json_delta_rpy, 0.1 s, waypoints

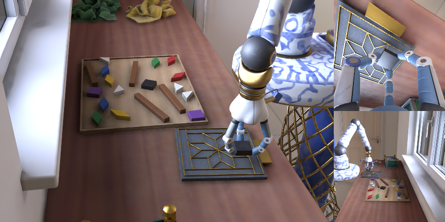R 295 316 63, 0 0 -100, 13 99 0, 45, tips 0 -31 146, 27 15 146, -27 15 146. Base. Camera 640 1050 667, -17 -82 -54, -98 18 3

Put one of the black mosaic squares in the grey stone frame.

{"arm": {"position": {"x": -3.2, "y": 12.4, "z": -3.1}, "rotation": {"roll": 0.2, "pitch": -0.2, "yaw": -0.5}, "grip": 0.22, "thumb": {"thumb_x": 0.0, "thumb_y": 4.4, "thumb_z": -1.3}, "index": {"index_x": -6.3, "index_y": -3.3, "index_z": -2.2}, "middle": {"middle_x": 6.2, "middle_y": -3.2, "middle_z": -2.2}}, "base": {"forward": -0.2, "left": 0.0, "turn_left": 0.0}}
